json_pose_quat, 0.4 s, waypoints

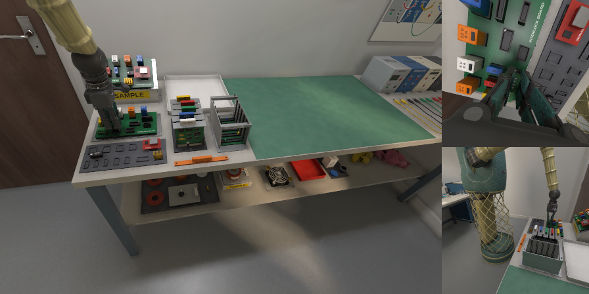R 738 -122 65, 0 0 -100, -99 -13 0, 13. Base. Camera 112 -412 580, 69 -13 -71, -9 -99 9
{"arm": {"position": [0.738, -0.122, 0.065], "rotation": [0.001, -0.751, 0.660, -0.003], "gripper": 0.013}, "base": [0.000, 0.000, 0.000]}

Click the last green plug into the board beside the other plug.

{"arm": {"position": [0.736, -0.123, 0.059], "rotation": [0.001, -0.752, 0.659, -0.002], "gripper": 0.006}, "base": [0.001, 0.000, 0.000]}
